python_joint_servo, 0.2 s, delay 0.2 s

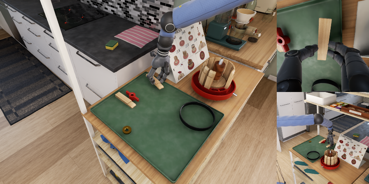R joints 94 27 -126 75 -51 13 -130, 918 -216 62, 5 11 -99, 4 -99 -10, 26, tips 0 -25 176, 15 24 177, -15 23 178. Torso joints 901. Base. Camera 295 296 736, 61 -38 -69, -53 -85 -1
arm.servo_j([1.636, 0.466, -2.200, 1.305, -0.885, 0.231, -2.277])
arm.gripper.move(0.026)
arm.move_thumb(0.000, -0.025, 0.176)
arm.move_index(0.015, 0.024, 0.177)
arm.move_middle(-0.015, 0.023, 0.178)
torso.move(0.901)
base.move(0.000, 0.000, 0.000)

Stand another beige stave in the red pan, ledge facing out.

arm.servo_j([1.592, 0.733, -2.071, 1.602, -0.750, 0.087, -1.983])
arm.gripper.move(0.012)
arm.move_thumb(0.000, -0.010, 0.170)
arm.move_index(0.015, 0.012, 0.174)
arm.move_middle(-0.015, 0.011, 0.174)
torso.move(0.903)
base.move(0.000, 0.000, 0.001)
